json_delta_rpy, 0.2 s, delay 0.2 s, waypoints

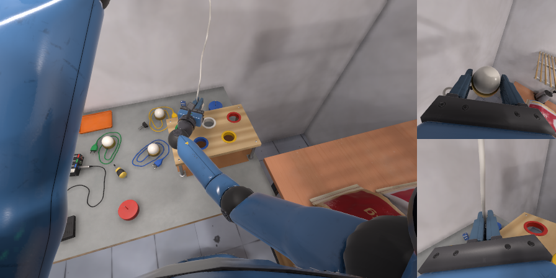R 737 -58 1106, 90 -43 -10, -44 -90 0, 8. L 692 -135 1840, 59 -73 -34, -78 -63 0, 61. Base. Head -8 55. Camera 103 -10 1733, 57 -8 -82, -14 -99 0

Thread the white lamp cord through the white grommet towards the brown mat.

{"right": {"position": {"x": -0.1, "y": -1.9, "z": -0.3}, "rotation": {"roll": 0.2, "pitch": 1.5, "yaw": 1.0}, "grip": 0.00}, "left": {"position": {"x": 0.1, "y": 0.0, "z": 1.9}, "rotation": {"roll": -0.1, "pitch": -0.1, "yaw": 0.0}, "grip": 0.55}, "base": {"forward": 0.1, "left": -0.2, "turn_left": 0.0}, "head": {"pan": -0.1, "tilt": -0.9}}
